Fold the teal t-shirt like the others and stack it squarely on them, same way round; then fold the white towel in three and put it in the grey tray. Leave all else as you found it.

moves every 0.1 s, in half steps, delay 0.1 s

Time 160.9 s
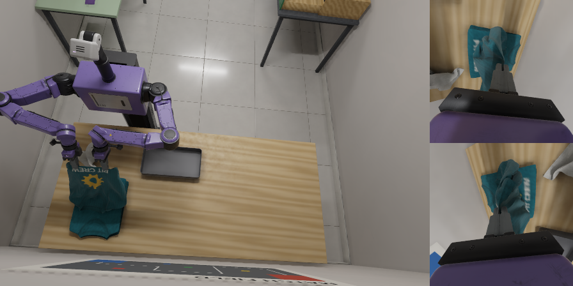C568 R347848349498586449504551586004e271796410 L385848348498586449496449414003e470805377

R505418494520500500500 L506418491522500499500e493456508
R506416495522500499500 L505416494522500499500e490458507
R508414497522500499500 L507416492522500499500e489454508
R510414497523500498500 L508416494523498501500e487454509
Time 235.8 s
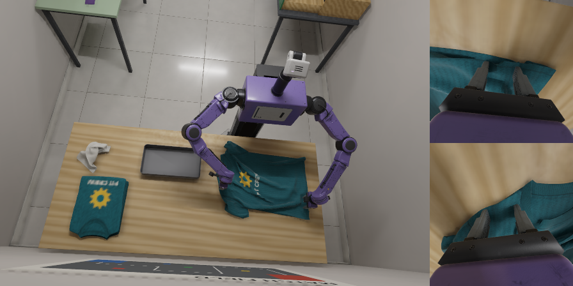C568 R549924348500600500516500599053e496823394 L686924320501600499491499400054e719836389

R499506498500500500497 L500508503501500502497
hold
R499506498498500501497 L500510503500500500497
hold
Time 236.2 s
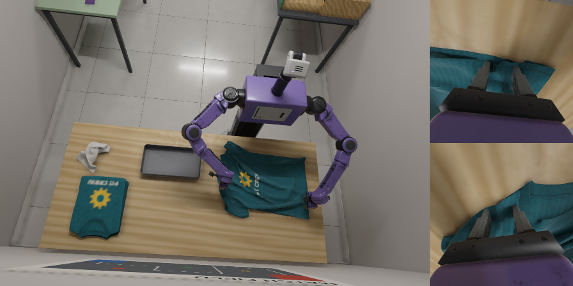C568 R549924348500600500516500599045e496823394 L685924320500600499491499400046e719835389

R499506498500500500497 L500508500502500499497
L500508500503500500500
R499506498500500500497 L500508500503500500497
hold
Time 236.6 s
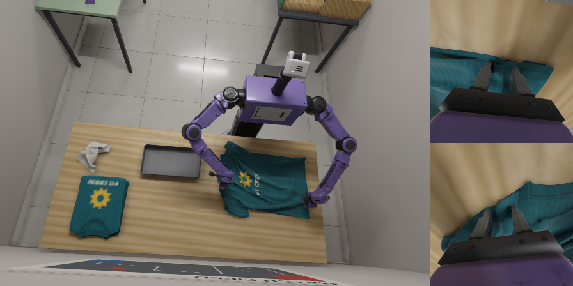C568 R549924348500600500516500599040e496823394 L685924320501600499491499400041e719835389

R499506498498500501497 L501508502503500500497
hold
R499506498500500500497 L501508502503500500497
hold
